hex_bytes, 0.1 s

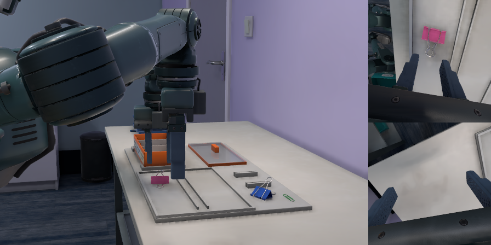R -12 199 751, 0 100 0, -4 0 100, 110. L -57 278 1075, 0 100 0, 100 0 8, 34. Base. Camera 1157, 0 18 98, 100 0 0

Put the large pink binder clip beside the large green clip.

80080080080080080000080B80385580080180FB09800800800
